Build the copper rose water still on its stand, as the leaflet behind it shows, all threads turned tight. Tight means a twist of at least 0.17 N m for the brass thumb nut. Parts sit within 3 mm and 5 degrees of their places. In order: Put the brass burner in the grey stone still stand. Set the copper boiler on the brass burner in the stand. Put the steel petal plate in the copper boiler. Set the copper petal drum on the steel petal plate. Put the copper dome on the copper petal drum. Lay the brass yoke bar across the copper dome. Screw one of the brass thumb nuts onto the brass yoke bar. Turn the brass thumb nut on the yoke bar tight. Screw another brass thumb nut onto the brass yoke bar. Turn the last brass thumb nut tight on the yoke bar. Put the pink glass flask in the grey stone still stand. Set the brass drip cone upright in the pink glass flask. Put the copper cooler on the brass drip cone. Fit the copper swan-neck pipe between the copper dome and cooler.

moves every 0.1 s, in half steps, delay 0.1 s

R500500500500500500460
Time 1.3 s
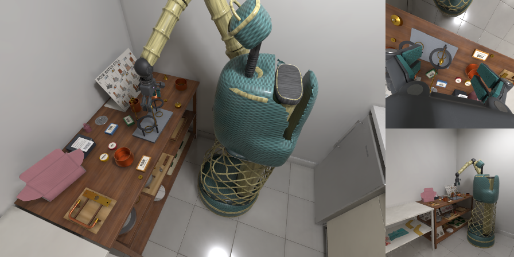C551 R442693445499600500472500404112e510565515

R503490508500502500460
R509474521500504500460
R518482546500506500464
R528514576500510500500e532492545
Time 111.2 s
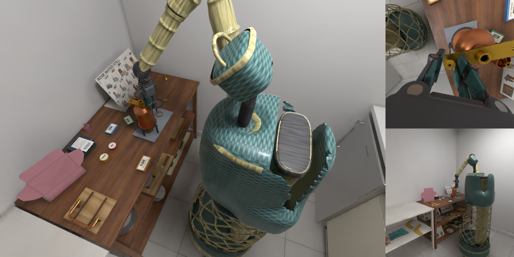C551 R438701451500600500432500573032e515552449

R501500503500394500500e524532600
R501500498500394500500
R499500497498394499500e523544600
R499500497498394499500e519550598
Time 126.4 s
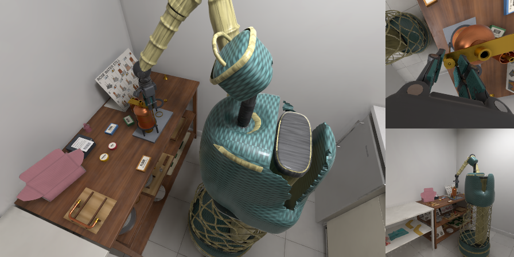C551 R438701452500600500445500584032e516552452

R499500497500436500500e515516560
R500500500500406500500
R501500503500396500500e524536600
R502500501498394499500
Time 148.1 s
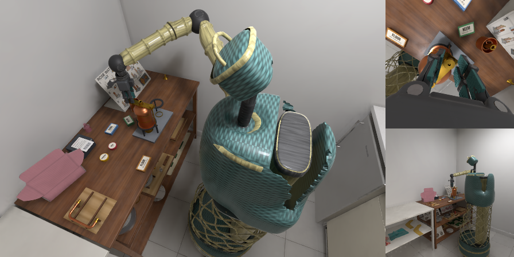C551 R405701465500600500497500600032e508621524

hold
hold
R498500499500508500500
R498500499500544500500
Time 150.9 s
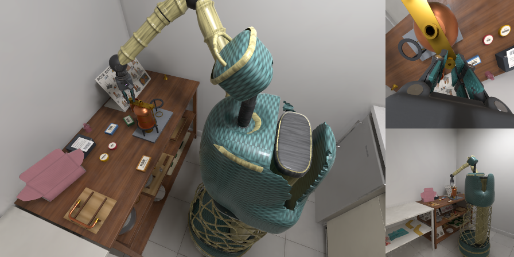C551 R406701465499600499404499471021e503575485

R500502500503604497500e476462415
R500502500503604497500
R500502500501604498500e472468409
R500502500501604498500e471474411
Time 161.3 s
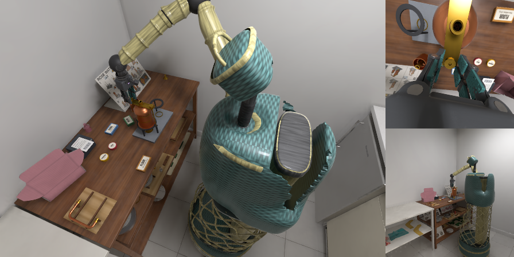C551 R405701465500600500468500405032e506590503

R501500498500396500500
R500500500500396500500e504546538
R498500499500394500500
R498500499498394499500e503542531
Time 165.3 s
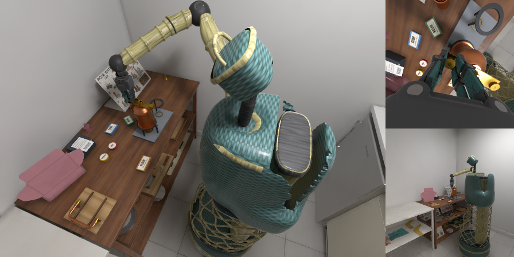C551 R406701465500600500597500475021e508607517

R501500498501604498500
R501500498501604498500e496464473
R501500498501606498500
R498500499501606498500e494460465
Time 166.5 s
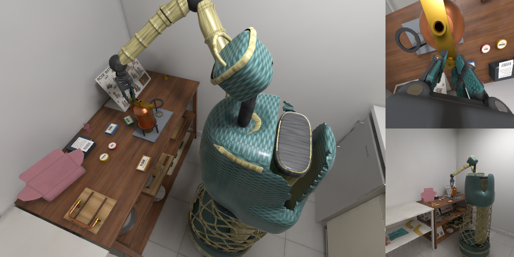C551 R405701465499600499409499459021e504578489

R500502500503604499500
R500502500503604499500e478458420
R500502500501604498500
R500502500501604498500e475464412
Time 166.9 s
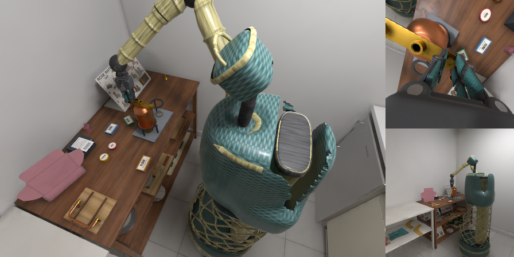C551 R405701465499600499407499536021e500569473

R500502500503606497500e472470409
R500502500503598497500
R500502500501560498500
R500500500501520498500
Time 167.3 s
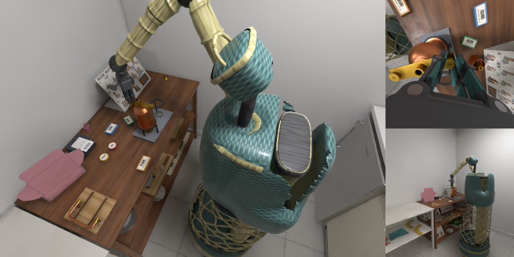C551 R405701465499600500449500586021e496564459

hold
hold
R500500500500500500511
hold
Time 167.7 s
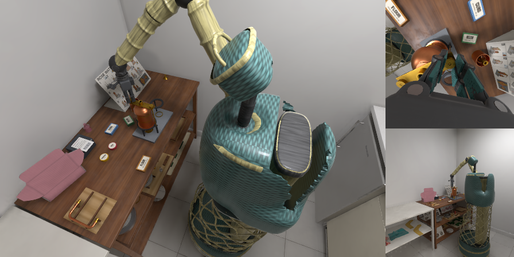C551 R405701465500600500458500591021e495564457

hold
hold
R501500498500476500500
R501500498500434500500e513514553
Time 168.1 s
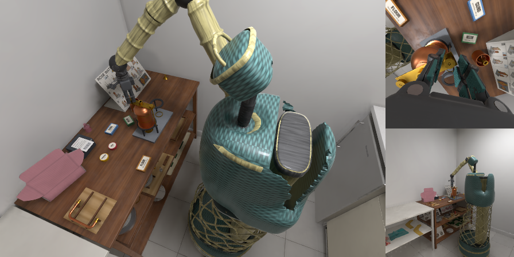C551 R405701465500600500458500591032e495564457

R500500500500404500500e520524579
R499500502500396500500
R500500500500394500500e522536584
R499500497500394500500
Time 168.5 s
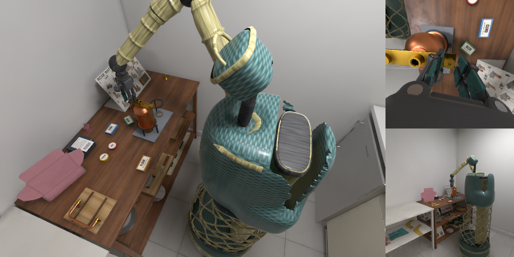C551 R406701465500600500413500549032e499568470

R501500498498396499500e521544582
R500500500498396499500
R500500500500396500500e517548571
R501500498500396500500
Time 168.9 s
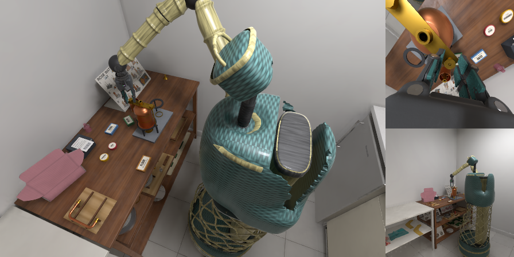C551 R405701465500600500404500473032e503577487

R501500498498396499500e512548561
R500500500498396499500
R498500499499394502500e510548551
R499500497499394502500
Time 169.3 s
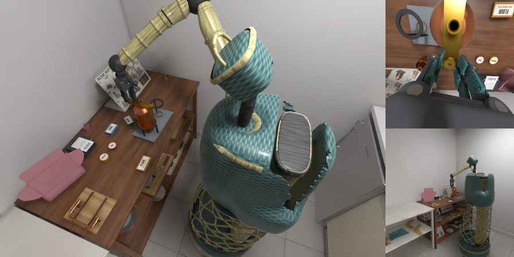C551 R406701465500600500451500413032e506587500

R501500498500394500500e506548543
R501498498500396500500
R500500500498396499500e503544536
R500500500498396499500
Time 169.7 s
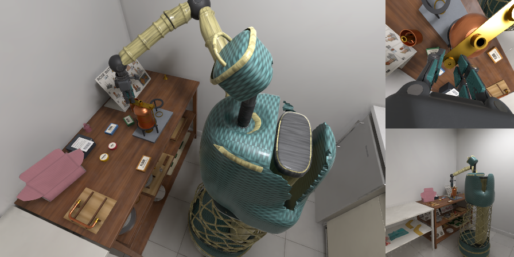C551 R406701465500600500528500404032e507597509

R500500500500396500500e501542529
R499500497500394500500
R499500497500394500500e502536522
R501500498500394500500
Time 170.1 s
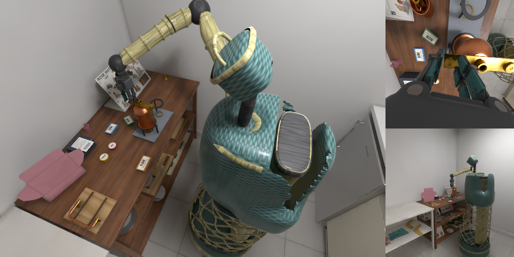C551 R405701465500600500588500452032e508606516

R501500498500394500500e503534520
R501500498500394500500
R500500500498396499500e501532518
R500498500498396499500
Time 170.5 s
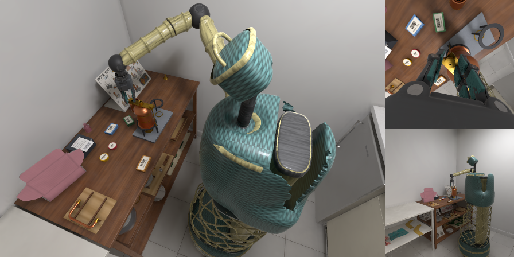C551 R406701465500600500592500539032e508614521

R500500500500396500500e500530515
R499500497500396500500
R499500497500396500500e499526513
R500498500500394500500
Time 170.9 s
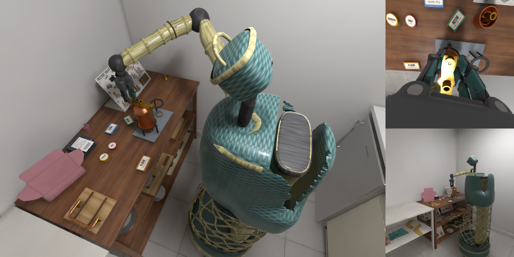C551 R405701465500600500538499592032e508620523

R501500498498418499500
R501500498498460499500
hold
hold
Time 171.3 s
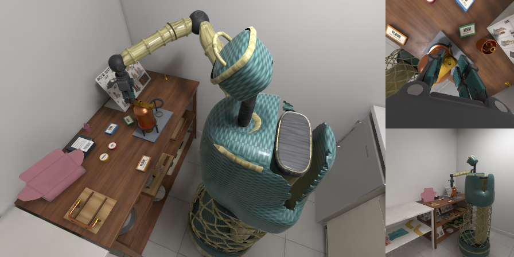C551 R405701465500600500492500600032e508622524

R501500498500502500468
hold
hold
hold
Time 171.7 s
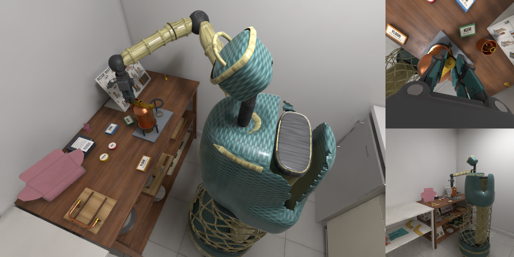C551 R406701465500600500492500600021e508622524

R500498500500524500500e500502500
R500500500502564501500
R500500500502594501500e501480492
R500500500502604501500
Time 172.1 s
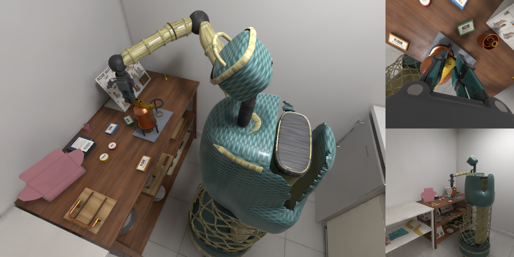C551 R406701465500600500523500597021e508620523

R500500500502606501500e500476489
R500500500502604501500
R500500500503604499500
R500500500503604499500e498470484
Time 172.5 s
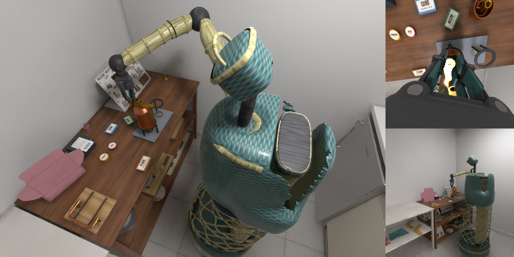C551 R406701465500600500579500561021e508616522

R498500499501604498500
R500500500501606498500e497470481
R500500500503604499500
R500500500503604499500e496466477
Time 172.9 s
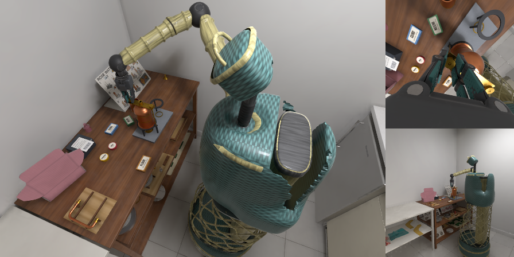C551 R406701465500600499599500487021e508610518

R500500500503604499500
R500500500501604498500e496462473
R500500500501604498500e494462472
R500500500501604498500
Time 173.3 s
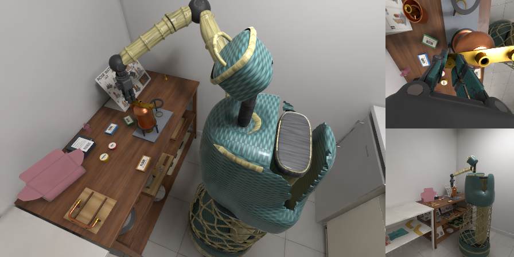C551 R406701465500600499553500415021e508600512

R500500500501604498500e493458465
R500500500501606498500e493460463
R500500500501606498500
R500500500501604498500e490456455
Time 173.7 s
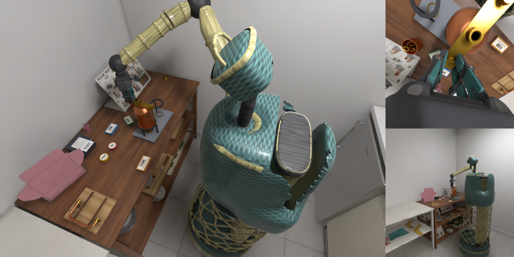C551 R406701465499600499488499401021e507593506

R500500500501604498500
R500500500501604498500e487454445
R500500500503604499500e486454443
R500500500503604499500
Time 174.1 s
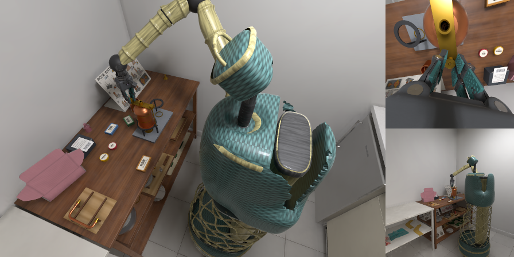C551 R405701465499600499415499447021e505581493

R500500500503604499500e481454428
R500502500503604497500
R500502500501606498500e478458420
R500502500501606498500e477460418
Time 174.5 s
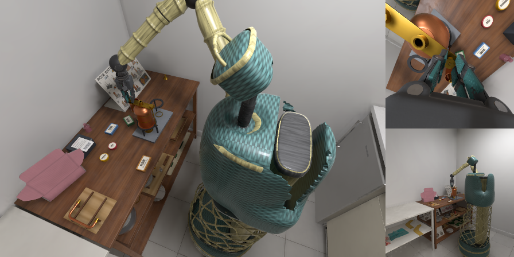C551 R405701465499600499402499521021e501571478

R500502500503606499500e475464412
R500502500503608499500
R500502500503586499500e478478426
R500500500501546498500
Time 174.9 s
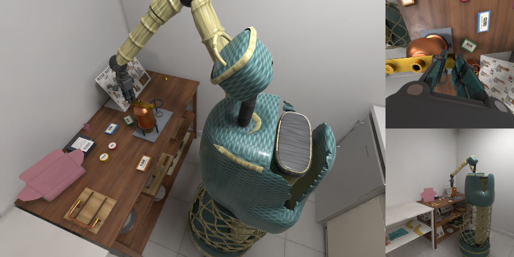C551 R405701465499600499436500577021e498566465

hold
hold
R500500500502502501518
hold
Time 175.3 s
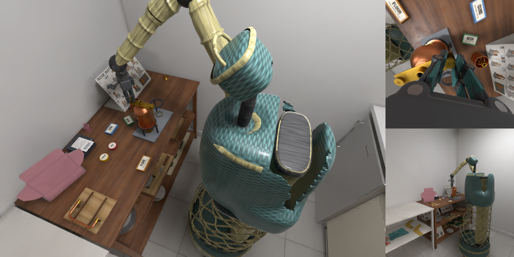C551 R405701465500600499453500588021e496565461

hold
hold
R501496498
R499472497499500504500
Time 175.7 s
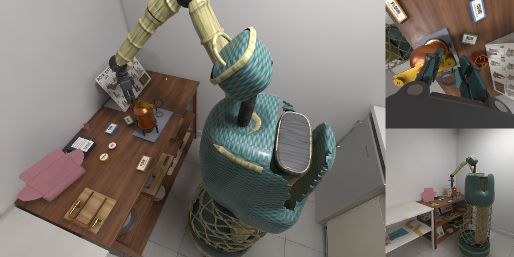C551 R405701465500600500453500588039e496565460

R492446499494502510527
R475436499490506520500
R454450497487508527500e540496540
R430488498487510533500e512518550
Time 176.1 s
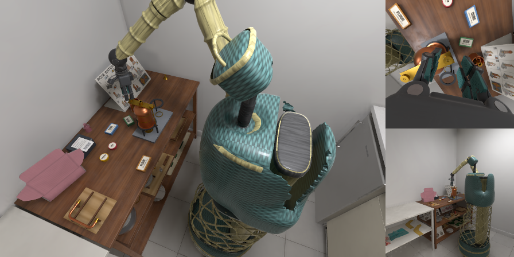C551 R403692465492600496455500589058e503562462

R416528499487510533500
R409556496487508533500
R407564495486510535500
R409566496486510535500
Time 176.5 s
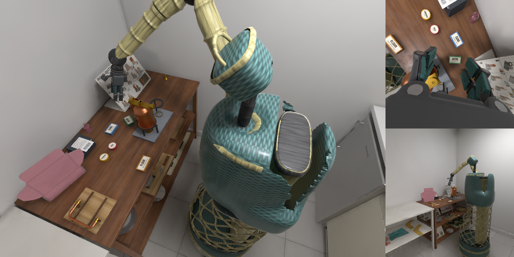C551 R384697464465593487462499593066e497571474

R408568498486510535500
R408570498486510535500
R409568496488508536500
R411568497490508537500
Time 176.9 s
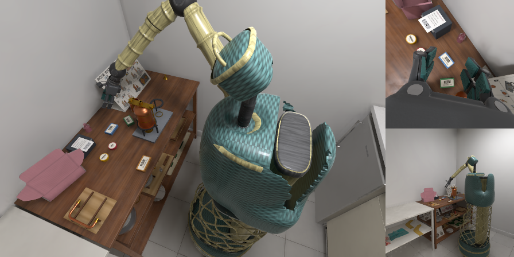C551 R366709464445582482469500595066e489584483

R410568498491510538500
R410568498491510538500e448618550
R411568497491510538500e449628546
R412566495492510536500
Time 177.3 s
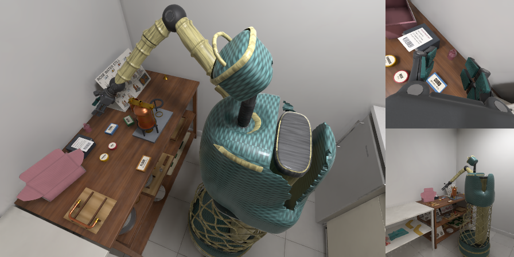C551 R344725464423561482476499597066e474613496

R413566496492508536500
R415562496492508536500
R420562500493510534500e467652519
R434552499494508530500e469628503
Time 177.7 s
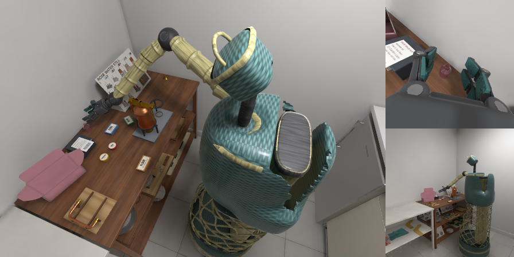C551 R327737463411543484482499598066e467636501

R452540496496506522500e479598498
R470524494498504516500e486568497
R482516497498502510500e491544496
R490510498500500506500
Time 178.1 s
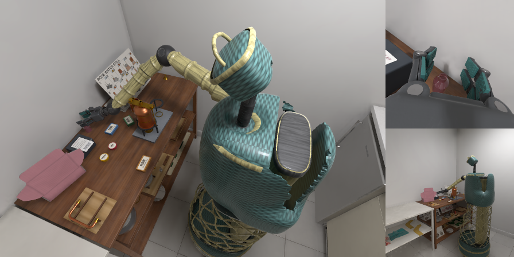C551 R316745463405527488487500599066e462657501

R494506500
R499504497499500502500
hold
hold
